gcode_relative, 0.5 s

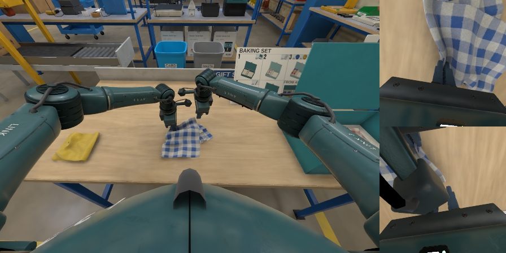R 598 -41 78, 20 8 -98, 97 12 21, 19. L 557 74 24, 6 -10 -99, -100 -7 -5, 4. Base. Head 0 49. Camera 108 0 547, 66 0 -75, 0 -100 0

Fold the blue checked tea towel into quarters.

T1 G91 G1 X-38.1 Y-16.7 Z9.6 A-2.4 B5.0 C6.9 S15.0
T2 G91 G1 X0.0 Y0.0 Z0.0 A0.0 B0.0 C0.0 S0.0
